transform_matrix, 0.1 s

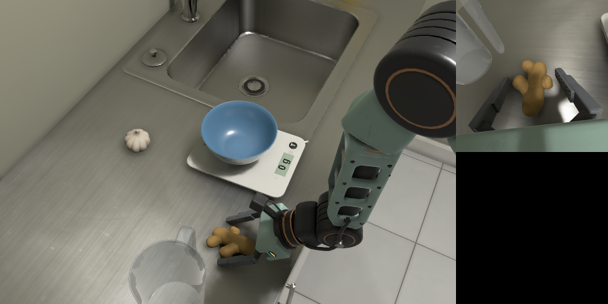R 465 393 17, 36 71 -60, 89 -45 0, 80. Camera 39 526 875, 58 -18 -79, -29 -96 0
matrix: 0.272 0.892 0.360 0.465 0.539 -0.451 0.711 0.393 0.797 0.001 -0.604 0.017; gripper: 0.080

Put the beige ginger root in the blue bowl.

matrix: 0.277 0.888 0.366 0.465 0.537 -0.459 0.708 0.392 0.797 0.000 -0.604 0.016; gripper: 0.040
